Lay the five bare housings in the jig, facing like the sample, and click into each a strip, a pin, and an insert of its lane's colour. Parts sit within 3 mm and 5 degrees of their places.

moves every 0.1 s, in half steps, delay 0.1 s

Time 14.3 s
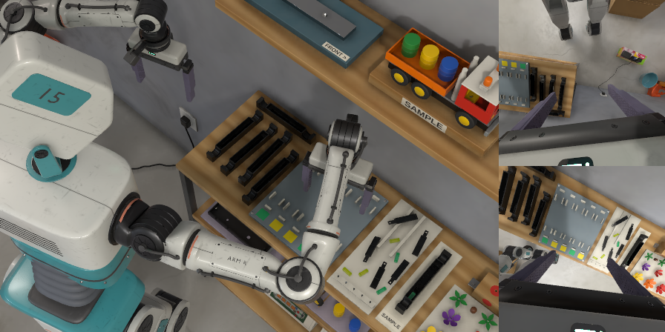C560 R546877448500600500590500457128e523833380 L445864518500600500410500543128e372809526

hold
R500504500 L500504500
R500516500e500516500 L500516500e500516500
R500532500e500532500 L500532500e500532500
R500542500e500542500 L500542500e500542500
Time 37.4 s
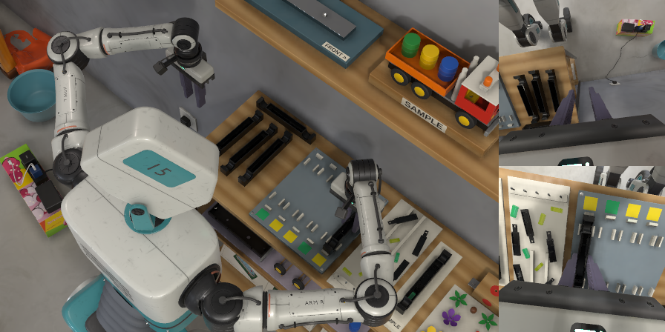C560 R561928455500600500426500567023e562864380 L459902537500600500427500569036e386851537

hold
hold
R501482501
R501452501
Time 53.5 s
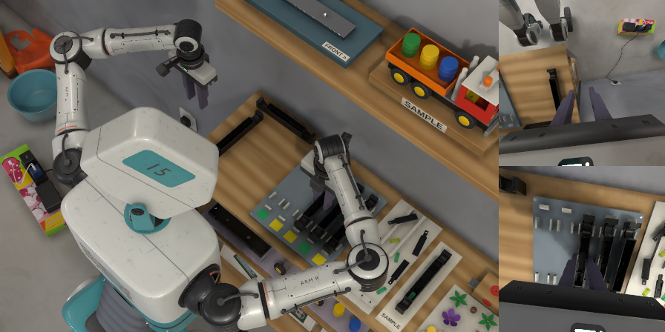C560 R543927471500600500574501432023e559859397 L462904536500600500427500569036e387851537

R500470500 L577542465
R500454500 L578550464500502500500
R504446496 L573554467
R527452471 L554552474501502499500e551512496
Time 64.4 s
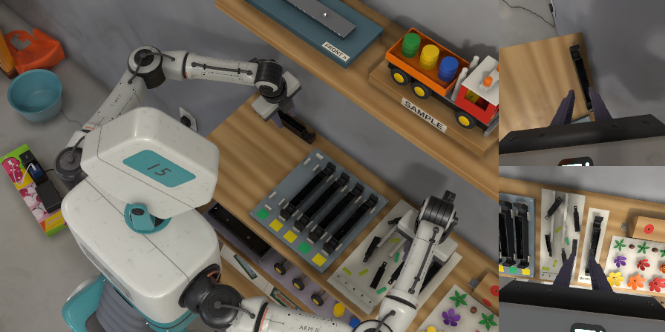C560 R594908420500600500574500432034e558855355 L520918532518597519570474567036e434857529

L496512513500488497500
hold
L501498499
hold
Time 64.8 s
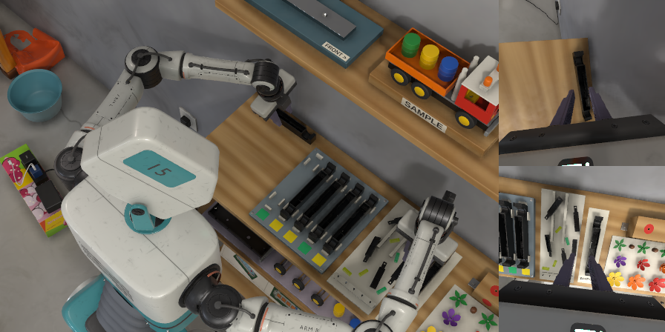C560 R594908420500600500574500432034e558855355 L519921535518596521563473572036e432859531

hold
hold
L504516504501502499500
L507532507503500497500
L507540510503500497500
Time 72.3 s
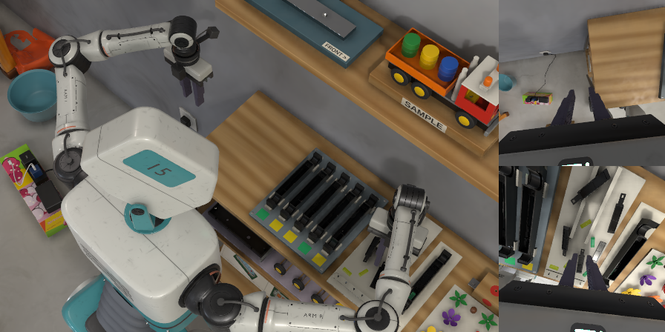C560 R579926426490598483588500452022e561860366 L458902538501600499574499433034e386855537

hold
hold
hold
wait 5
R499508499
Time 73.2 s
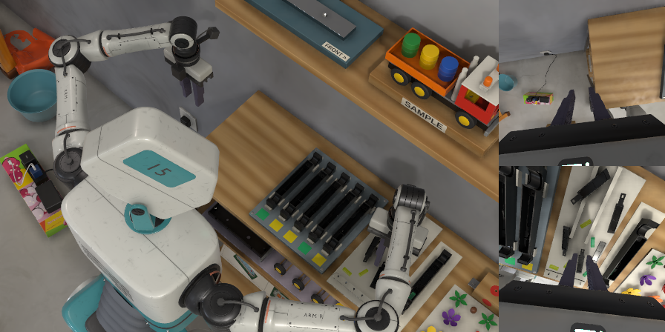C560 R579926426490598483588500452022e561860366 L458902538501600500574499433034e386855537

R497514497
R497518497501502499500
R497516497
R497508497500500500500
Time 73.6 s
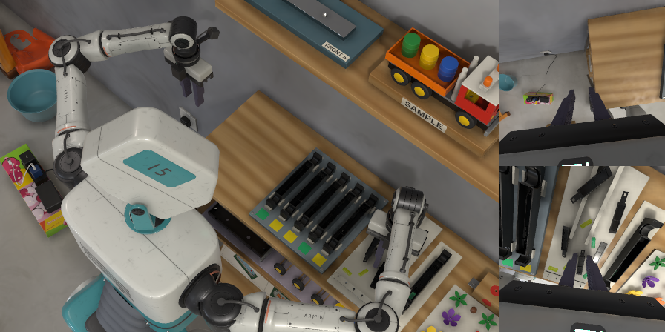C560 R578929426491598484587500451022e561861366 L458902538501600500574499433034e386855537

hold
R500500500
hold
hold
R500500500500500500488
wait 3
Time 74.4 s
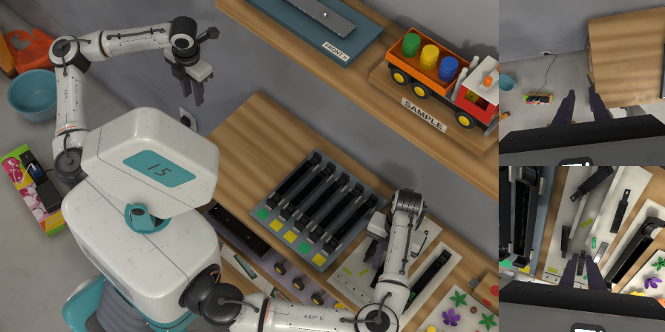C560 R578930425491598483587500451022e561862365 L458902538501600500574499433034e386855537

hold
hold
R500490500
R500474500500500500495
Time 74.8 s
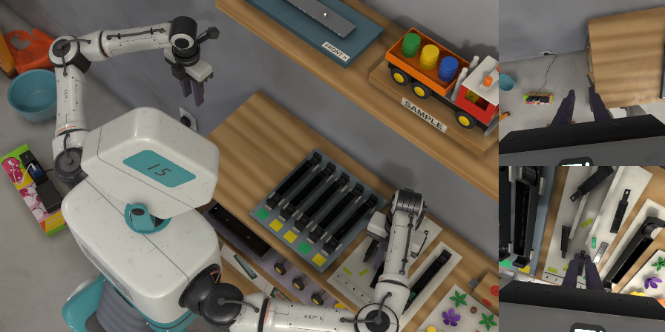C560 R578929425491598483587500451015e561862365 L458902538501600500574499433034e386855537

R500454500500500500504
R500436500e499472504
R497440506500484503500
R491458516502456507500
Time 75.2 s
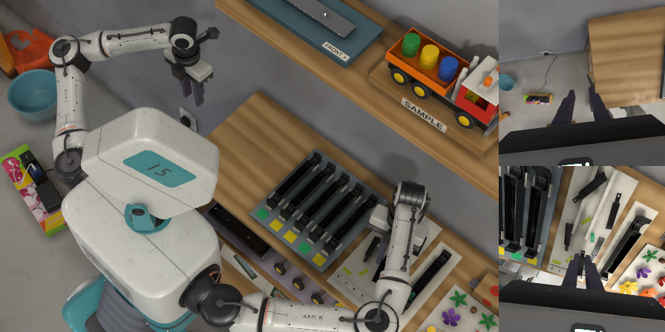C560 R578918426491598484588500453015e560858365 L458902538501600500574500433034e386855537

R488478522502438510500
R487490523503432511500
R485496524503432511500
R487498526503432511500e502494530
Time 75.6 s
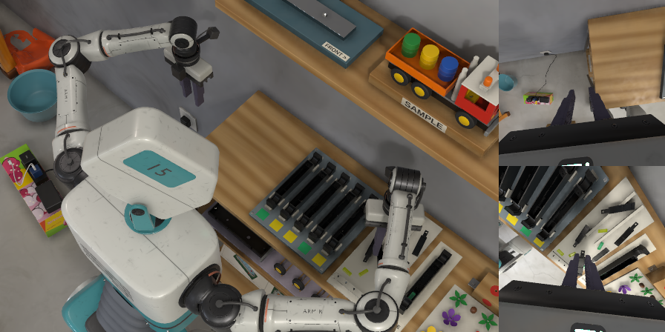C560 R575914430492598482600508498015e561856370 L458902538501600500574499433034e386855537

R487500526503432511500e501494525
R485500524503432511500e501496525
R487500523502432513500e499490527
R487500523503434514500e499484530
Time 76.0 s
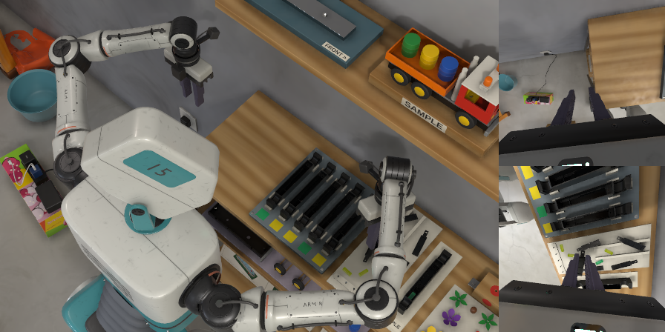C560 R572914436493598479586516549015e561855376 L458902538500600500574500433034e386855537

R485500524503434514500e498488526
R487500523503432514500
R487500526502432516500e497490530
R487500526500432514500e495484531
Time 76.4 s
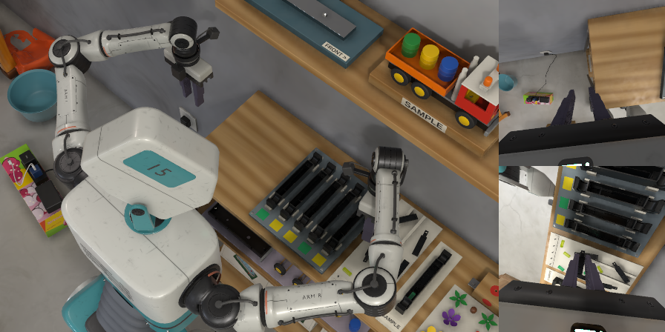C560 R569914441494597477548523585015e561853382 L458902538501600500574500433034e386855537

R485500524500432514500e495490528
R487500523502432516500
R487500523502434516500
R487500523501434517500e492486529
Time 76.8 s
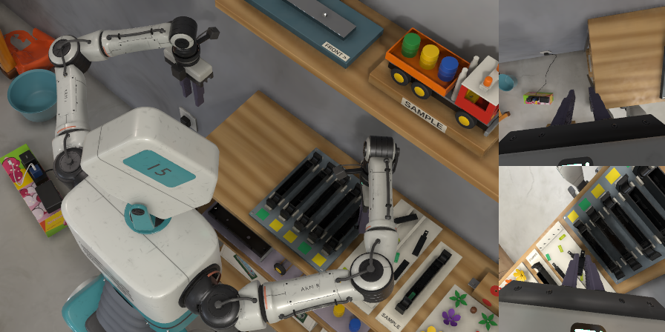C560 R566913446495597475503525597015e560851389 L458902538501600500574500433034e386855537

R485500524501432517500e491482530
R487500526501434517500e492496529
R487502523501434517500e494502530
R487502523501434520500
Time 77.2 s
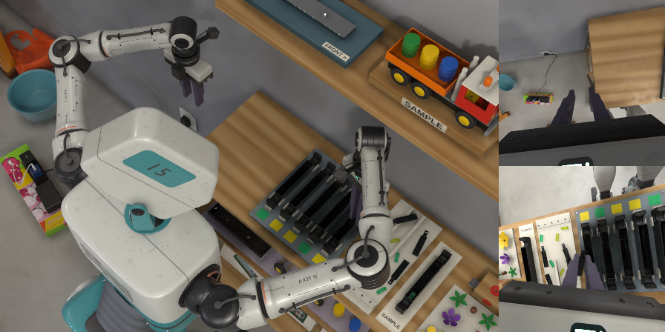C560 R563914452496596472446521581015e558849395 L458902538501600500574500433034e386855537

R489500520500448514500
R496500510500476506500
hold
hold
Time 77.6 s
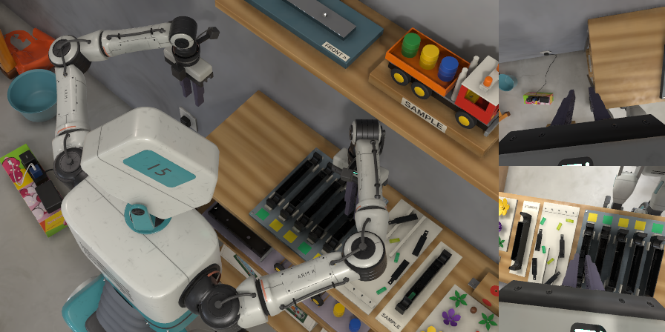C560 R561914455497596471423516561015e557850400 L458902538501600500574499433034e386855537

hold
hold
R499514499
R498526496499502499500
R500528497
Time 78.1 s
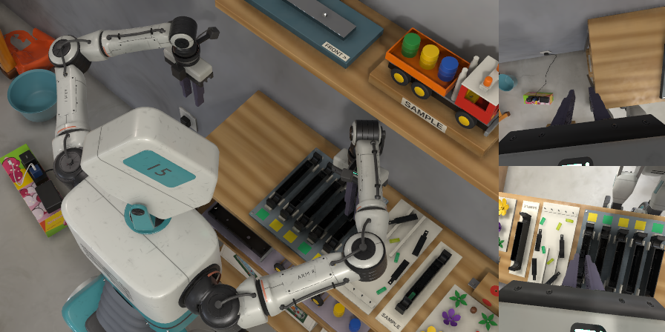C560 R561915455497596471423516561015e557851400 L458902538501600500574499433034e386855537

R501524499
R501518499
R500510500
R497504503
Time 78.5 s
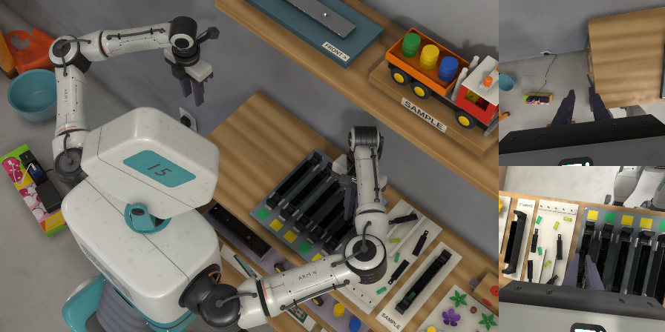C560 R561920454497595470423517562015e557853400 L458902538501600500574499433034e386855537

R496502504
R497502503504502504500
R500502500509504508500
R501502499510506510500
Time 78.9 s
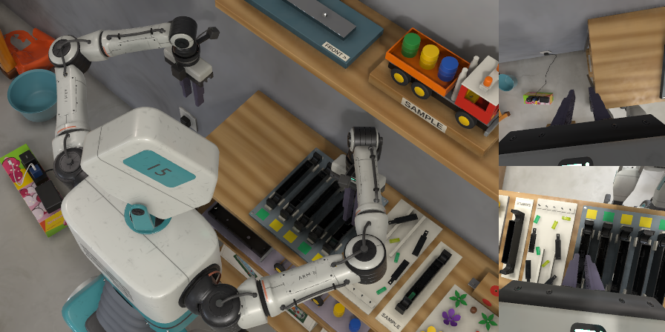C560 R560921455496596472424515563015e558854399 L458902538501600500574499433034e386855537

R501502499509506511500
R500502500509506511500
R500502500509506508500
R501500499504504504500
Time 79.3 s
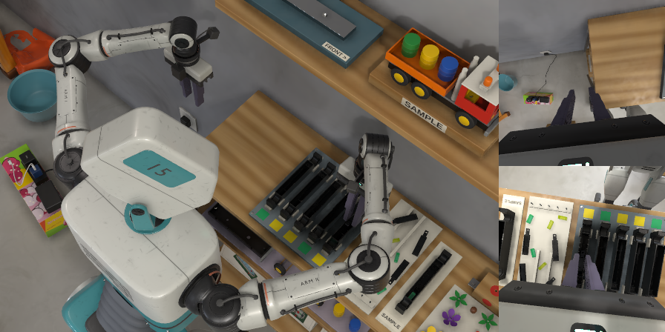C560 R560921455487597479426504567015e559856395 L458902538501600500574499433034e386855537

R500500500501502501500
hold
R500500500
R500500500500500500510
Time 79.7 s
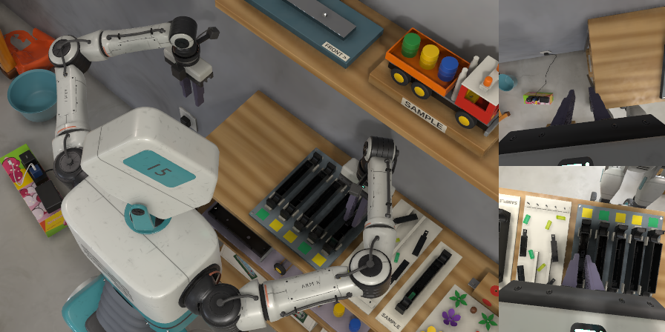C560 R560922455484597482427501568015e559856393 L458902538501600500574499433034e386855537

R500500500500500500504
hold
hold
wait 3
R503498497507500496500
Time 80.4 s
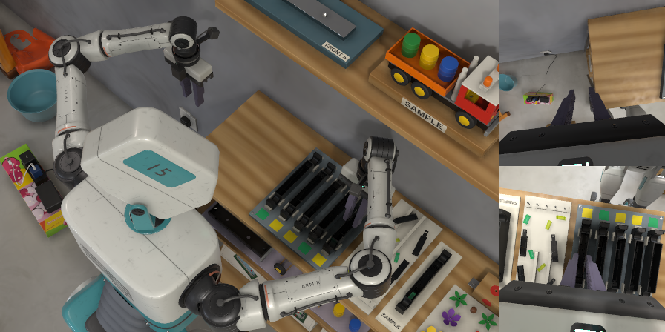C560 R560922455484597482427501568019e559856393 L458902538501600500574499433034e386855537

R508496494515498487500e506486456
R514498491522498480500
R514502491526500478500
R510510495519500485500
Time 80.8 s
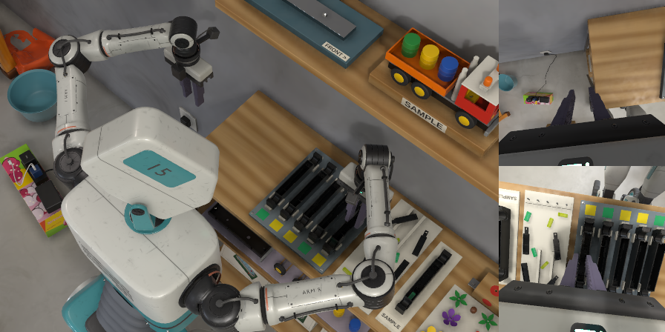C560 R562921454494599492427501568019e561855384 L458902538501600500574499433034e386855537

R506516500
R501520501
R501518501
R503514503
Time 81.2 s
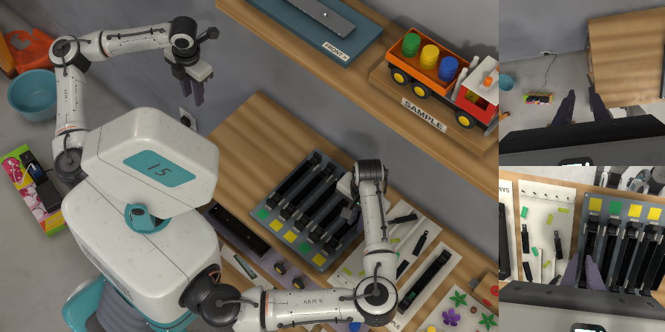C560 R564924453500600500427500568019e561856378 L458902538501600500574499433034e386855537

R504510507
R504508507
R504506504
R503506503
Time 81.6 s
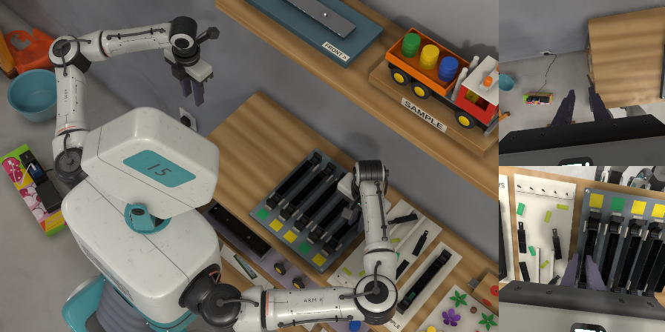C560 R564927454500600500427500568019e561857379 L458902538501600500574499433034e386855537

R503508503
R503512503
R503516500
R503516500
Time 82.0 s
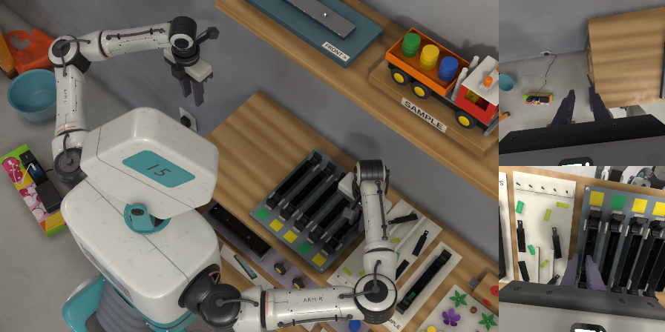C560 R565927455500600501427500568019e561858380 L458902538501600500574499433034e386855537

hold
L501500501
R501516499499500499500
hold
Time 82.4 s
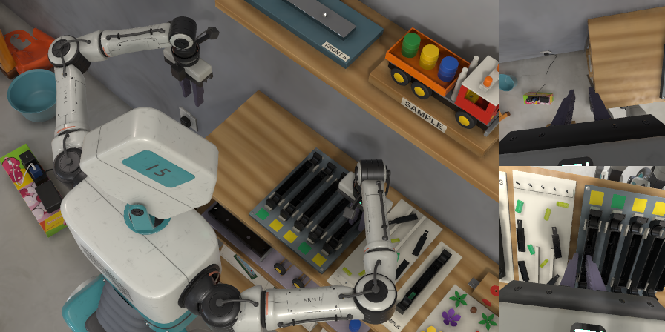C560 R565927455500600501427499568019e561858380 L458902538501600500574499433034e386855537

R501520499
R501524499
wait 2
R501528499
R501530499
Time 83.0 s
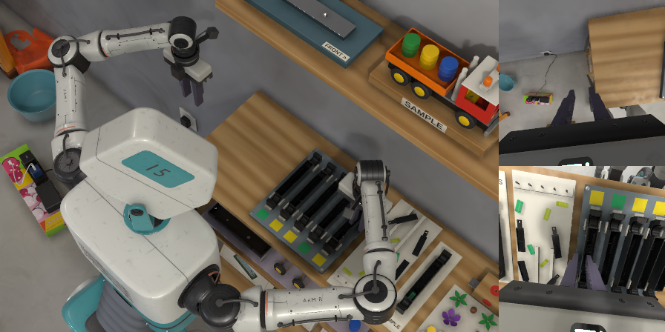C560 R565927455500600501427499568019e561858380 L458902538501600500574499433034e386855537

R501530499
hold
hold
R501514499497500500504
R501496499
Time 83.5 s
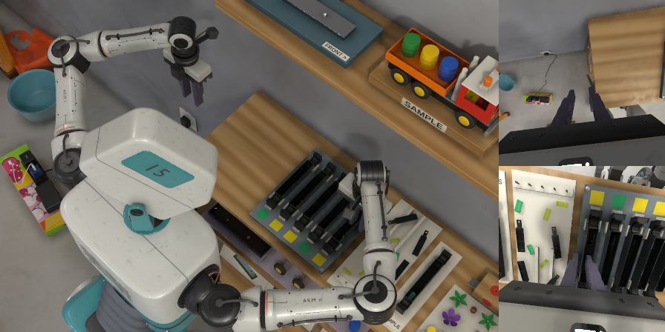C560 R565927455500600501426499568019e561858380 L458902537501600500574499433034e386855537

R501470501499500499500
R504444496e497472494
R517448467504500496500
R533466435507498493500
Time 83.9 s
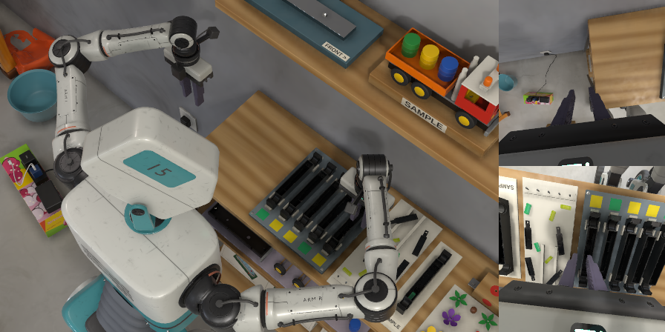C560 R566920454500600501426500568023e561855380 L458902538501600500574499433034e386855537

R543484419508498491500
R544494418508498491500
R543500419510496493500
R544504421510496493500
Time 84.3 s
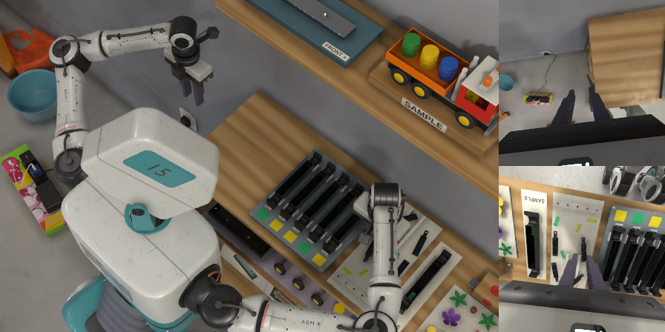C560 R575916436507599508425500566023e559856360 L458902538501600500574499433034e386855537

R540522428507498493500
R534538438505500494500
R523544455504500496500
R513540474
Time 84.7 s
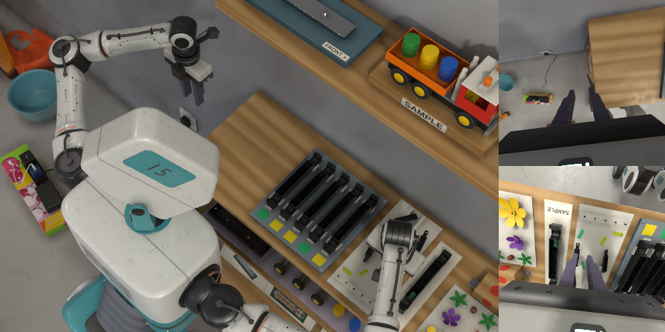C560 R584922421511598514424499565023e553861342 L458902538501600500574499433034e386855537

R507524490500498497500
R503506497
R499500499500500500500
hold
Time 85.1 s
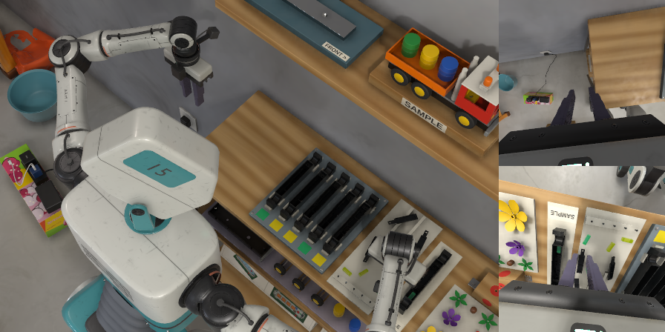C560 R585926419513598515424500564023e551862338 L458902538501600500574499433034e386855537

hold
R501506501
R503514503
R503518503
R501516501
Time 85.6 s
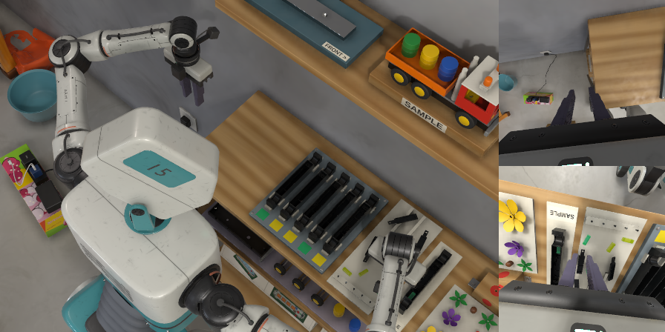C560 R585928419512598515424500565023e551863339 L458902538501600500574499433034e386855537

hold
hold
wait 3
R500502500500500500488
hold
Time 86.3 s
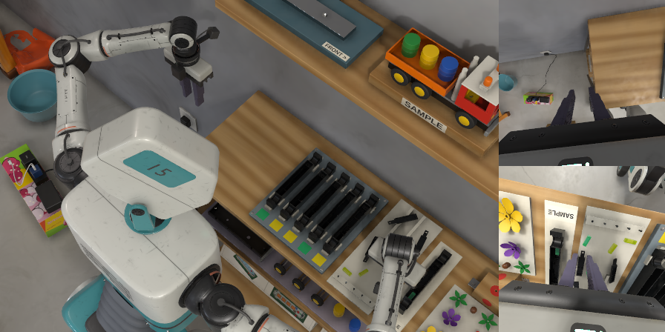C560 R585930420512598515424500565023e552863339 L458902538501600500574499433034e386855537

hold
hold
hold
hold
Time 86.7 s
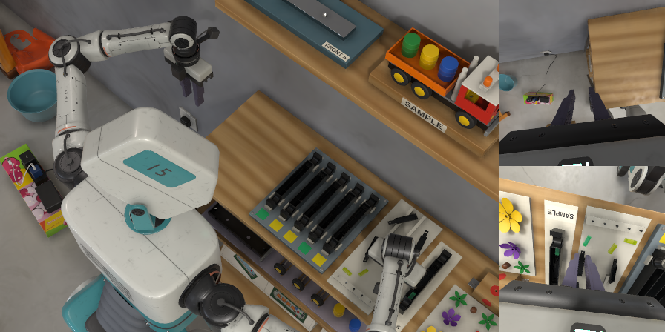C560 R585930420512598515424500565015e552863339 L458902538501600500574499433034e386855537

R500490500500500500495e499490501
R500474500500500500504
R500452503
R500436500
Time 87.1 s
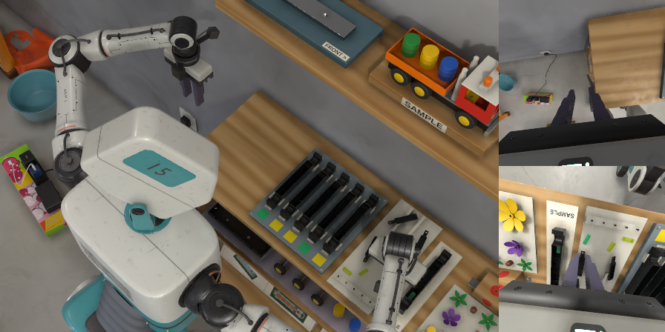C560 R585926420512598515424500565015e552862339 L458902538501600500574500433034e386855537

R488438516494500503500
R467456543486500506500
R451474567480500506500
R446490572479500508500e533472602
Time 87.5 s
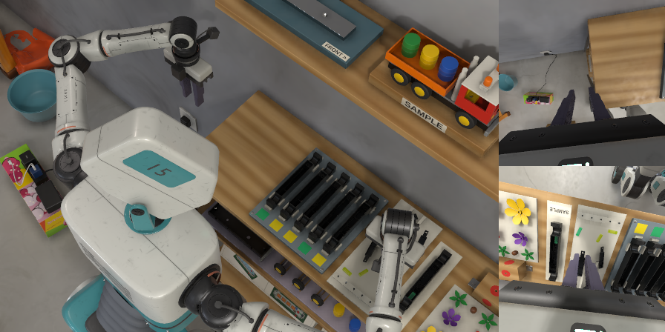C560 R581914426510599508424502565015e555858346 L458902538500600500574500433034e386855537

R446498572479500508500e524470608
R446500572480500506500
R446502572480500506500
R446502572480500509500
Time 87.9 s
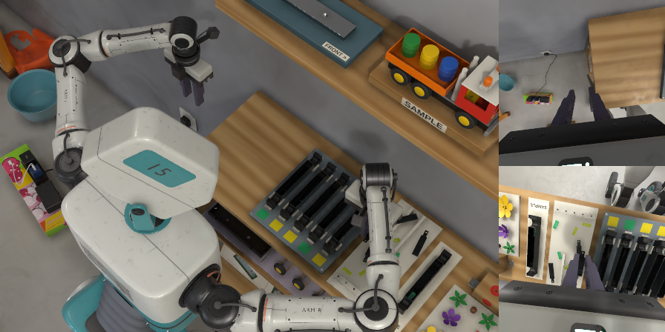C560 R568913442505600492423509564015e560852370 L458902538501600500574500433034e386855537

R446500572480500509500
R447500571482500508500e479488612
R454502561485500505500
R463502548489500503500
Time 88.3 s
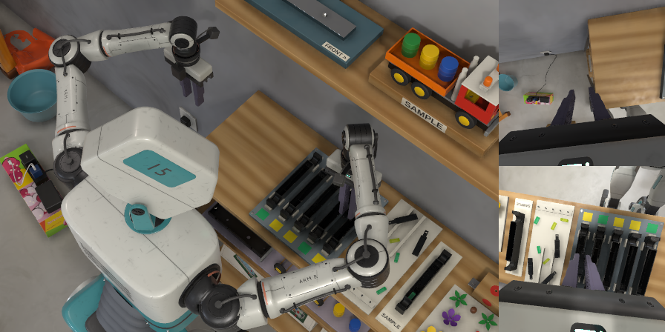C560 R556913458498597476423514562015e558850396 L458902538500600500574500433034e386855537

R477502530492500503500e480494550
R492500512
hold
L500500500
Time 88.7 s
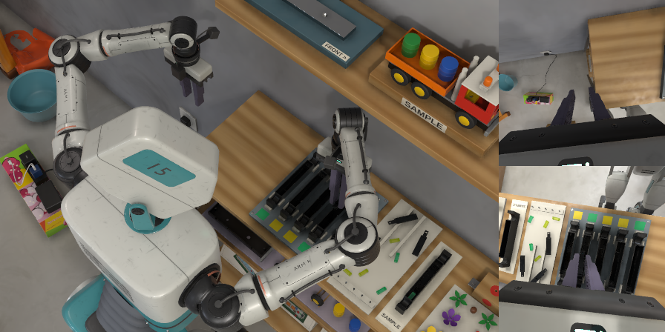C560 R552914463497596471423516561015e554849408 L458902538501600500574500433034e386855537

hold
hold
R500512500
R501524499499500499500
R503528497
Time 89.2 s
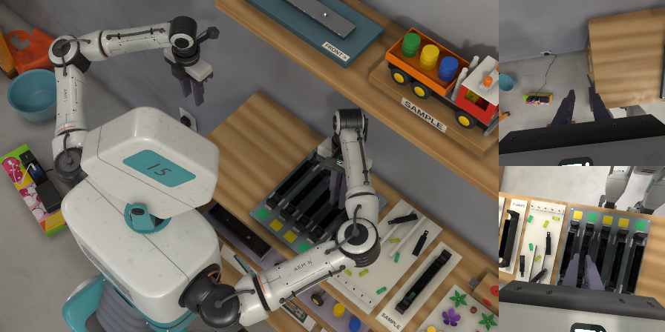C560 R552915463497596471423516561015e554850407 L458902538501600500574499433034e386855537

R501524499
R501518499
R500510500
R499504501
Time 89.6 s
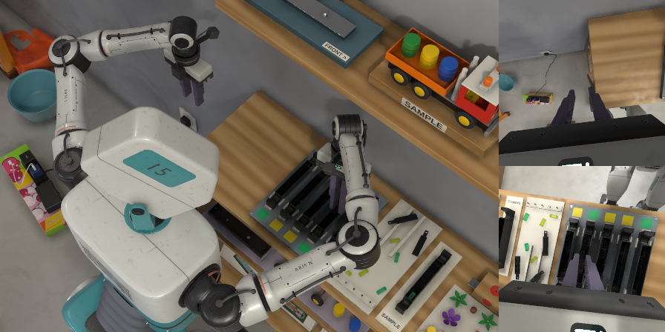C560 R552920463497596471423517561015e554852407 L458902538501600500574499433034e386855537

R496502504501502501500
R497502503504504504500
R500502500507506507500
R501502499510506510500
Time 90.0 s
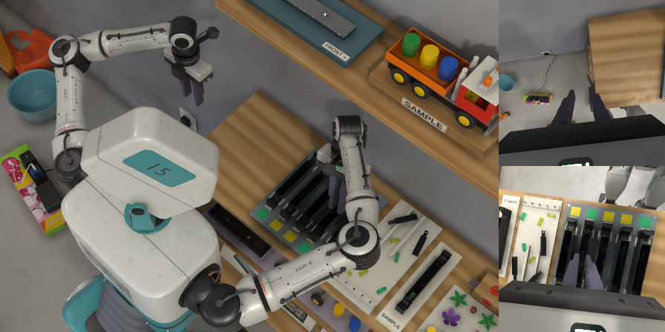C560 R552921463496596472423515563015e555853407 L458902538501600500574499433034e386855537

R499502499510506510500
R499502499509506511500
R500502500507506510500
R501502499506504505500
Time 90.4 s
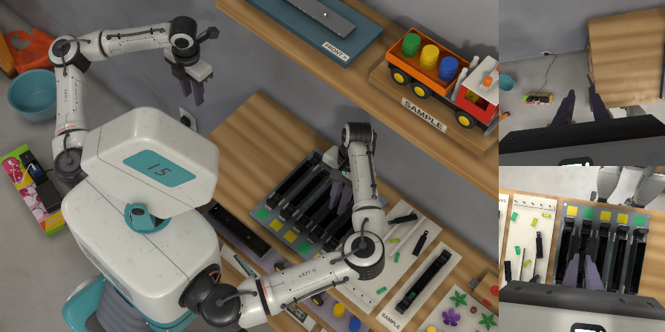C560 R552921463489597479425506566015e557855402 L458902538501600500574499433034e386855537

hold
hold
hold
R501500501500500500510
R500500500500500500504
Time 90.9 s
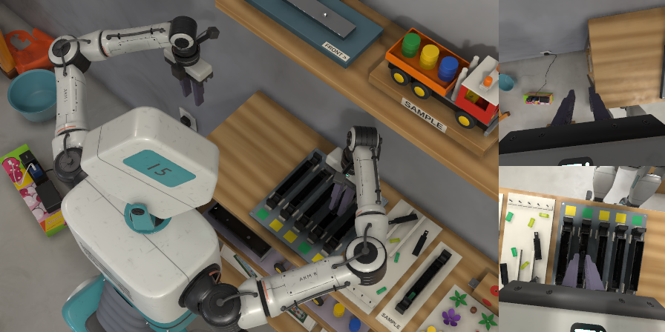C560 R552921463484597482427501568015e558855400 L458902538501600500574499433034e386855537

R500500500
hold
R501498499503500497500
R506498497510500493500
